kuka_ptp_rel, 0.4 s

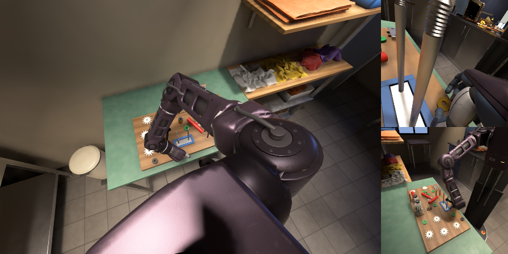R joints 69 13 -137 84 99 -72 -116, 296 -155 24, 9 -35 -93, -97 -25 0, 19, tips 15 18 91, 14 61 92, 5 37 63, -8 34 55, -18 33 50. Torso joints 810. Base. Head -39 62. Camera 99 -42 712, 37 -30 -88, -64 -77 0

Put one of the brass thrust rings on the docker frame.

PTP_REL {A1 0.60, A2 -3.67, A3 -4.07, A4 4.07, A5 -7.50, A6 -0.62, A7 -2.82}
GRIP(20.1)
SET_thumb({thumb_x -1.0, thumb_y -1.2, thumb_z 0.4})
